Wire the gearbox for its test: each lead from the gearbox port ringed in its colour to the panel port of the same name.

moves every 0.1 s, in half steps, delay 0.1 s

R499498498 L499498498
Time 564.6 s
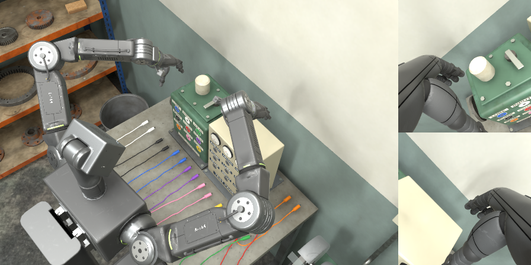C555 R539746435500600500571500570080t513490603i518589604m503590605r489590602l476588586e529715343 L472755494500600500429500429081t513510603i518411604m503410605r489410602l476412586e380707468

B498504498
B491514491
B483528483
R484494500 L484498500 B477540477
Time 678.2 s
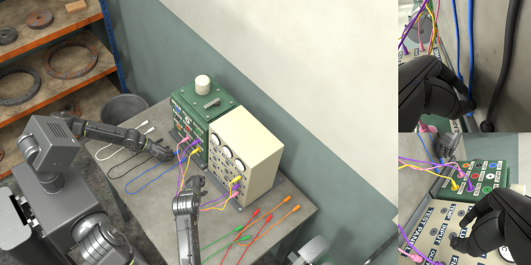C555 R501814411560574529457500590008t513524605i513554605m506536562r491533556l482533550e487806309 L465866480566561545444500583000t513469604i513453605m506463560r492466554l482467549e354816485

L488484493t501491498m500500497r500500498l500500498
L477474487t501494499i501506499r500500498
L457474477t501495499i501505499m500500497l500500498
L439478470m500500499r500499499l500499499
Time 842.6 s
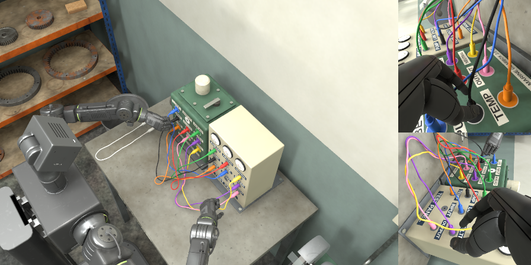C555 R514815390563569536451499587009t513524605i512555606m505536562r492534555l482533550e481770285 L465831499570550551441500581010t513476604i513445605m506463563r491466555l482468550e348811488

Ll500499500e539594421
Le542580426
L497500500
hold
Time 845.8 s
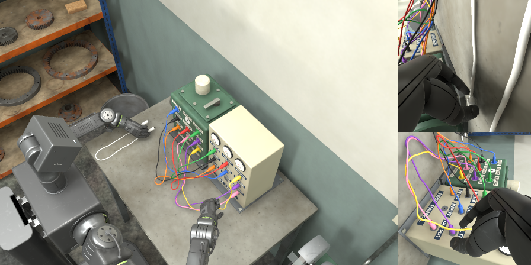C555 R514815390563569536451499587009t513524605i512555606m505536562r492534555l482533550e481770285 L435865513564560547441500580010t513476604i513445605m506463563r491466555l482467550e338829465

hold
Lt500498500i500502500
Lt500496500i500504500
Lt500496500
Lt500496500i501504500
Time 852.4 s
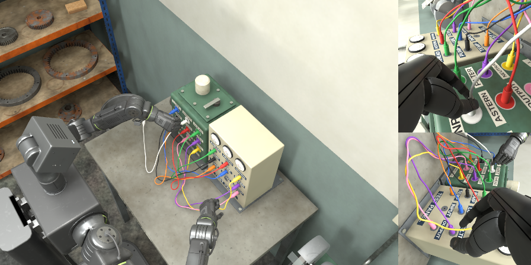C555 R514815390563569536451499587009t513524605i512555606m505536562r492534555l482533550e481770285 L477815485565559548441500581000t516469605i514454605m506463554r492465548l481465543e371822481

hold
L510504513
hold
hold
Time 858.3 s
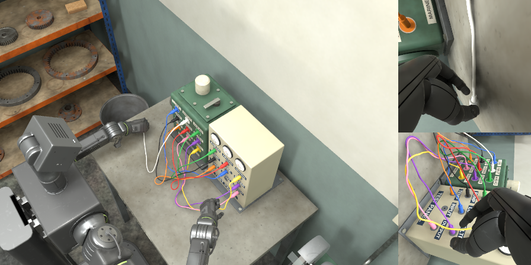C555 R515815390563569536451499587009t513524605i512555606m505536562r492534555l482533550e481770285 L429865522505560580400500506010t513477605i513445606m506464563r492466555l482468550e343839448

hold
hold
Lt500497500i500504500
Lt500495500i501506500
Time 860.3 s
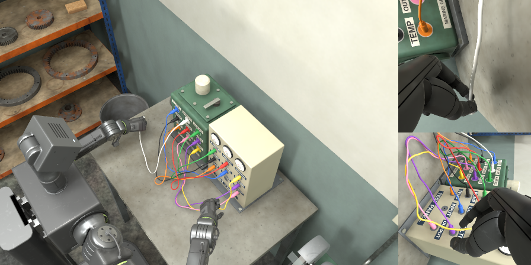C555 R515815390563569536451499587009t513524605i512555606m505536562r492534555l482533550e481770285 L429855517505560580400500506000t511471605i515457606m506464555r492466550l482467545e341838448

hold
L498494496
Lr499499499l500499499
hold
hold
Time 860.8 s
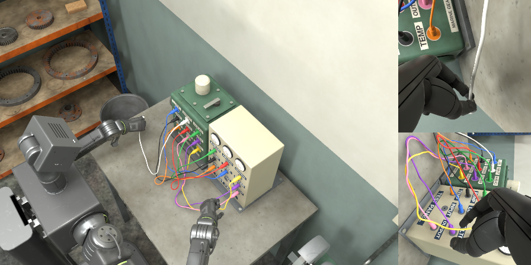C555 R515815390563569536451499587009t513524605i512555606m505536562r492534555l482533550e481770285 L429852515505560580400500506000t511470605i515456606m506463554r491464548l482465543e341838447

L497486488500512500500e483490509
L497474475500524500500
L495460461500536500500
L494454452500544500500
L494452449500548500500
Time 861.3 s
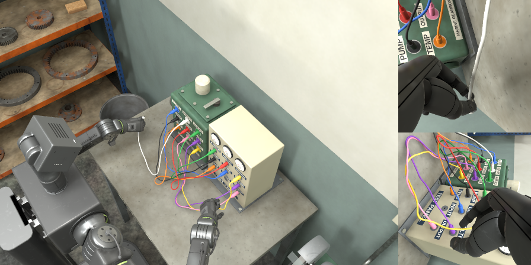C555 R515815390563569536451499587009t513524605i512555606m505536562r492534555l482533550e481770285 L430849512513560579401500516000t511470605i515456606m506463554r491464548l482465543e336835450

L495450448500550500500
L495450448500550500500
L495448448500550500500
L497448445500548500500
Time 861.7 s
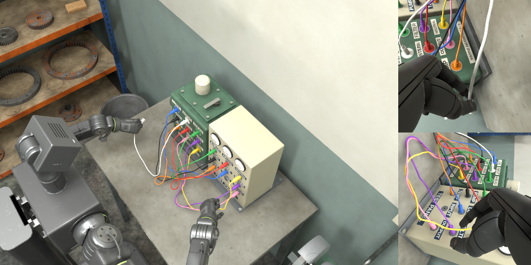C555 R514815390563569536451499587009t513524605i512555606m505536562r492534555l482533550e481770285 L429841503533560573409500542000t511470605i515456606m506463554r491464548l482465543e324824461

L501448440498548499500
L510448429498550499500e480406565
L518448418500548500500e498420562
L535452403501542498500e522462550
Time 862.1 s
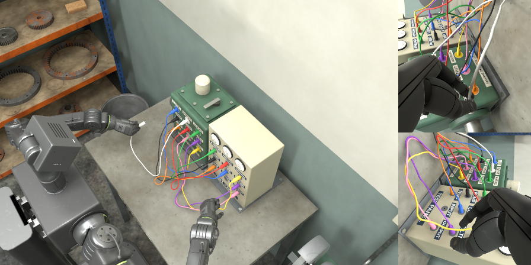C555 R514815390563569536451499587009t513524605i512555606m505536562r492534555l482533550e481770285 L430833493552560561424500565000t511470605i515456606m506463554r491464548l482465543e318807472

L552460394501534498500e550512537
L574476393498524499500e586574514
L588490396
L587496408
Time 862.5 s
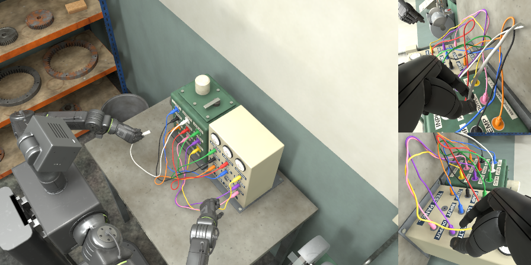C555 R514815391563569536451499587009t513524605i512555606m505536562r492534555l482533550e481770285 L438826477563559550438499579000t511470605i515456606m506463554r491464548l482465543e324807478

L573496420
L561494428
L552494434501502498500
L546494434
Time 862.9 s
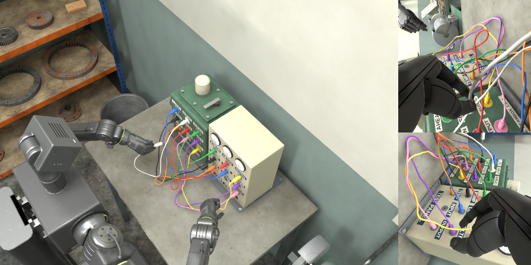C555 R515815390563569536451499587009t513524605i512555606m505536562r492534555l482533550e481770285 L451826463564560548440500580000t511470605i515456606m506463554r491464548l482465543e342823475

L543492432e578550462
L540490430e576546458
L538488425e580542453
L538484408e588540442
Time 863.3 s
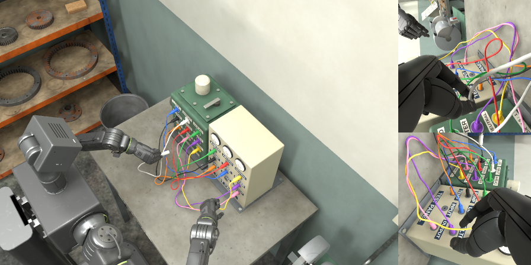C555 R515815390563569536451499587009t513524605i512555606m505536562r492534555l482533550e481770285 L458825452565559548441500581000t511470605i515456606m506463554r491464548l482465543e355832469

L543482389e601540429
L557486382e609536418
L571496383e610524421
L586508392e611502449
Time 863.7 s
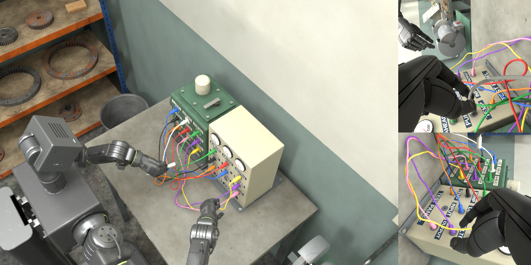C555 R515815390563569536451499587009t513524605i512555606m505536562r492534555l482533550e481770285 L466823436565559548441499581000t511470605i515456606m506463554r491464548l482465543e370838458

L597520401e610480482
L606532413e610466502
L611540426e600468492
L610548454
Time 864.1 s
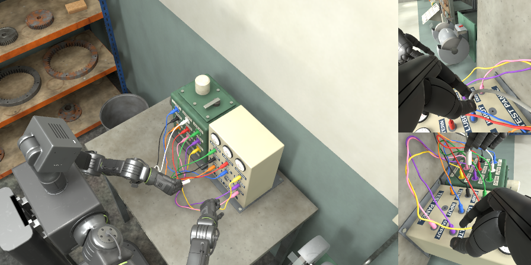C555 R515815390563569536451499587009t513524605i512555606m505536562r492534555l482533550e481770285 L482826419564559548440499580000t511470605i515456606m506463554r491464548l482465543e389837451

L605554483
L592558516
L579558539
L561554555
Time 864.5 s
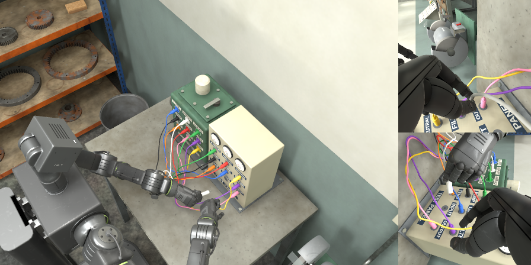C555 R515815390563569536451499587009t513524605i512555606m505536562r492534555l482533550e481770285 L499834413565559548441499580000t511470605i515456606m506463554r491464548l482465543e400833449

L548546562
L532538563
L522530560
L514526557
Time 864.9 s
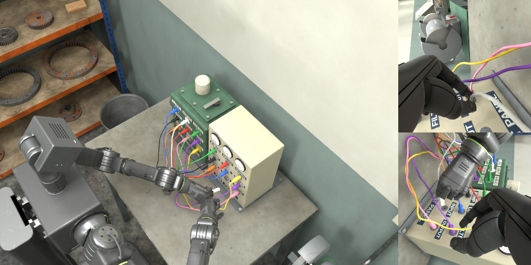C555 R515815390563569536451499587009t513524605i512555606m505536562r492534555l482533550e481770285 L509842422565559548441499581000t511470605i515456606m506463554r491464548l482465543e403831452

L511520551
L506514538
hold
hold
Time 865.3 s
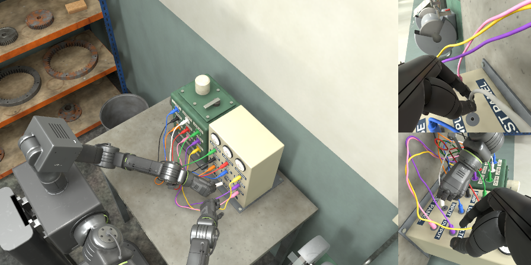C555 R515815390563569536451499587009t513524605i512555606m505536562r492534555l482533550e481770285 L511846430565559548441500581000t511470605i515456606m506463554r491464548l482465543e402829456

hold
hold
L499496507
L500496513
L502496514
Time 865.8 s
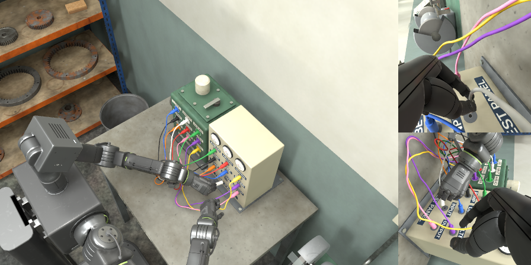C555 R515815390563569536451499587009t513524605i512555606m505536562r492534555l482533550e481770285 L512846431565559548441500581000t511470605i515456606m506463554r491464548l482465543e402829456

L503496510
hold
L502498504
L504498505
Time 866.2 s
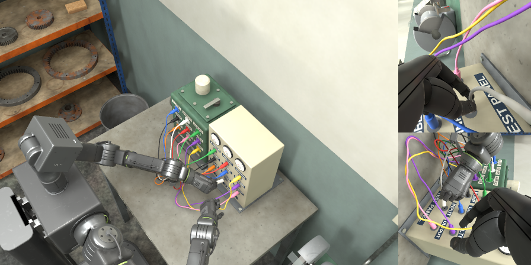C555 R515815390563569536451499587009t513524605i512555606m505536562r492534555l482533550e481770285 L512846433565559548441500581000t511470605i515456606m506463554r491464548l482465543e402828457

L505500506
L506500505
L506500502501500498500
L506500499502500497500
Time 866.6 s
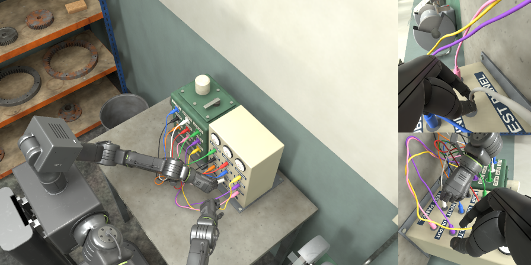C555 R515815390563569536451499587009t513524605i512555606m505536562r492534555l482533550e481770285 L513846434565559548441500581000t511470605i515456606m506463554r491464548l482465543e403828457

L510502497504500495500
L512502497506500492500
L517502498509500489500
L518504504509500489500
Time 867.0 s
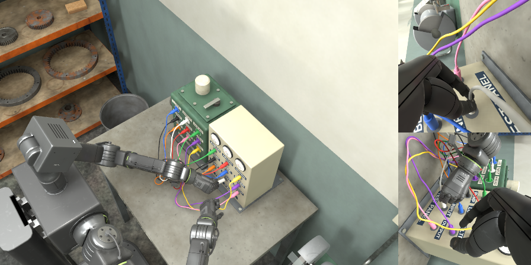C555 R514815390563569536451499587009t513524605i512555606m505536562r492534555l482533550e481770285 L514846433567556549441500581000t512470605i515456606m506463554r491464548l482465543e403828456

L515504509509500489500
L515504517507500491500
L515502519506500492500
L515502519505500494500
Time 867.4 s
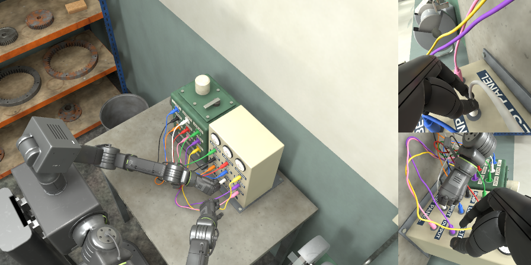C555 R514815390563569536451499587009t513524605i512555606m505536562r492534555l482533550e481770285 L516847433570550551441499581000t515470605i515455606m506463554r491464548l482465543e403829454

hold
hold
hold
hold
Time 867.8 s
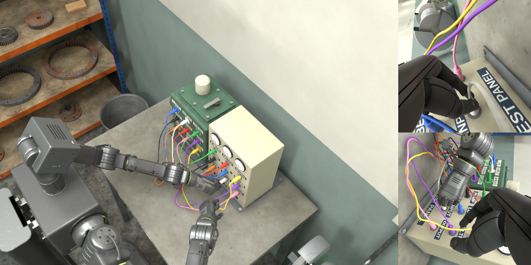C555 R514815390563569536451499587009t513524605i512555606m505536562r492534555l482533550e481770285 L517846433571547552441499581000t515470605i515456606m506463554r491464548l482465543e403829454

L505500509
L498500506
L494500501
L490500497
L490500497
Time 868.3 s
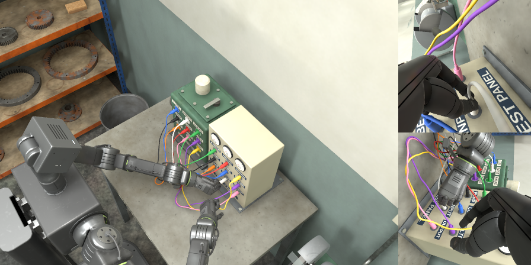C555 R515815390563569536451499587009t513524605i512555606m505536562r492534555l482533550e481770285 L516846433571547552441499581000t514470605i515455606m506463554r491464548l482465543e403830454

hold
Lt500489497i500512496
Lt500490497i500511496m500500501l500500501
Lt501489497i501512496r500500501
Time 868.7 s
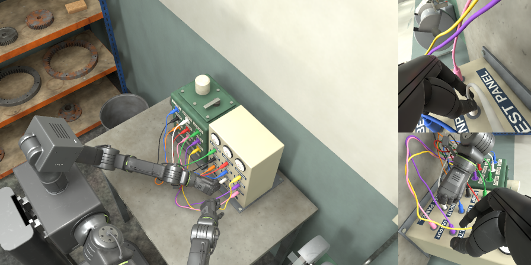C555 R515815390562569536451499587009t513524605i512555606m505536562r492534555l482533550e481770285 L516847433571547552441499581000t512469605i514455606m506463554r491464548l482465543e402830454

Lt501490497i502511496
Lt502492498i502510497m500500501
Lt501497499i500502499m500501504r500500502l500500501
Lt501503499i499493500m500501506r501502504l500501503
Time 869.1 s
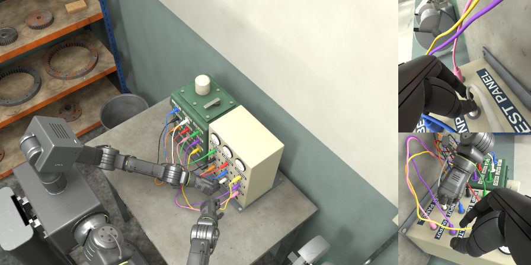C555 R515815390562569536451499587009t513524605i512555606m505536562r492534555l482533550e481770285 L516847433571547552441499581000t512470606i514456606m506463555r491464549l481465544e402830454

Lt501505499i499490500m500501506r500501503l501502505
Lt501505499i499489499m500500504
Li499493498r500500502
Ll500500501
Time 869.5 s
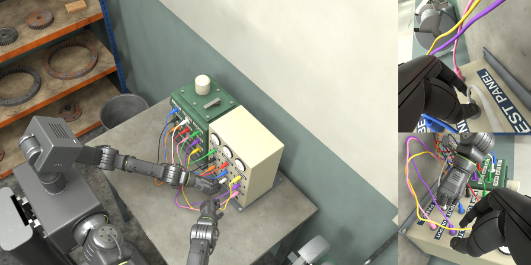C555 R515815390563569536451499587009t513524605i512555606m505536562r492534555l482533550e481770285 L515847433571547552441499581007t513475604i513447605m506464562r491466552l482467549e402831454

Li500499500r500500502l500500501
Lr500500502
Li500501500
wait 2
L480486487
L461472472
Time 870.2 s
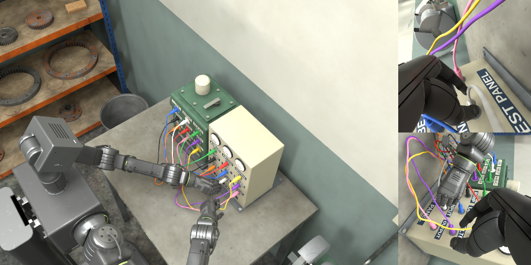C555 R515815390563569536451499587009t513524605i512555606m505536562r492534555l482533550e481770285 L516847433571547552441499581009t513476604i513445605m506464562r492466555l482467550e402830454

L436456455
L419444445
L408430436
L402422437
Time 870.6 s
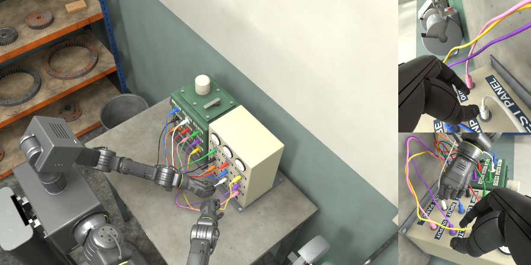C555 R515815390562569536450499587009t513524605i512555606m505536562r492534555l482533550e481770285 L507841427571547552441499581009t513476604i513446605m506464562r492466555l482467550e397833453

L394418448497496500500
L387420466497494500500
L385430504496488502500
L386444543495482504500
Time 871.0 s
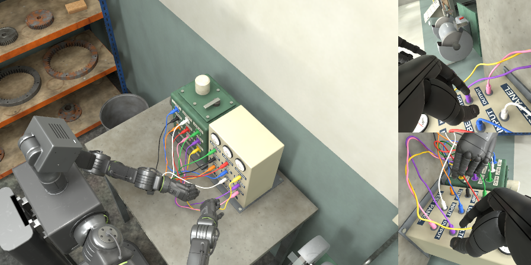C555 R515815390562569536450499587009t513524605i512555606m505536562r492534555l482533550e481770285 L491828418570548553440500580009t513476604i513446605m506464562r492466555l482467550e391837451

L391458575494476505500
L401470595492474507500e429502533
L422484607492474507500
L443494613492474507500
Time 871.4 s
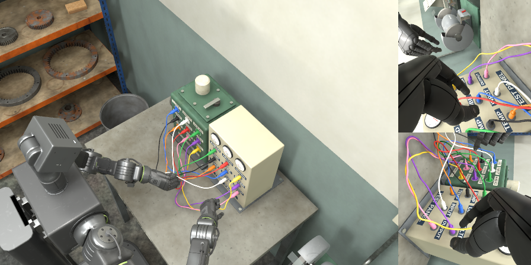C555 R515815390563569536450499587009t513524605i512555606m505536562r492534555l482533550e481770285 L473821427563551558432501573009t513476604i513446605m506464562r492466555l482467550e381838455

L457504624492472507500
L463508629492472507500
L463508619494476505500
L464504601495482504500
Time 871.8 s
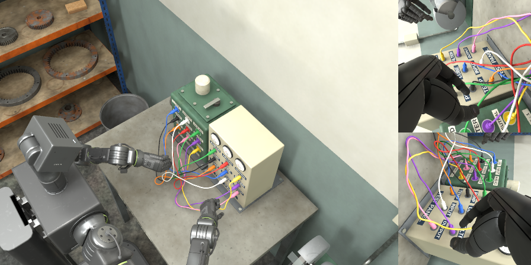C555 R515815390562569536450499587009t513524605i512555606m505536562r492534555l482533550e481770285 L465821447552556564422502562009t513476604i513446605m506464562r492466555l482467550e370836463

L465502587498484503500
L466502580498486503500
L463502577498486503500
L459502575495486504500
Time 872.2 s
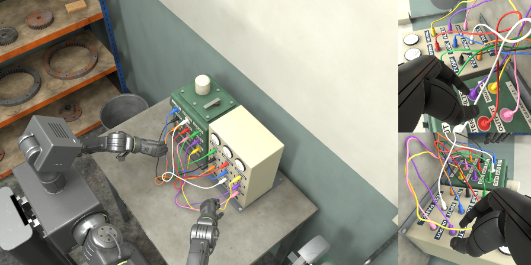C555 R515815390563569536450499587009t513524605i512555606m505536562r492534555l482533550e481769285 L460822463545559567416502555009t513476604i513446605m506464562r492466555l482467550e362832469

L455500574496488502500
L453500573496488502500e445474518
L452498569498488503500e445472518
L450498565498486503500
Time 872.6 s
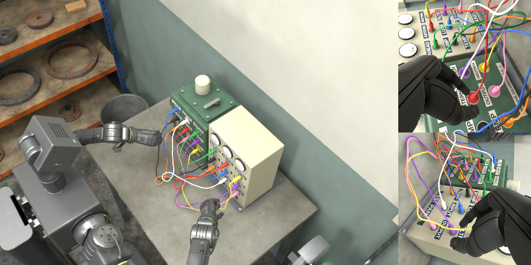C555 R515815390562569536450499587009t513524605i512555606m505536562r492534555l482533550e481769285 L453822475539562568413502549009t513476604i513446605m506464562r492466555l482467550e352827474

L449496562498486503500
L446496562496486505500
L432494571495484504500
L419492579494480505500
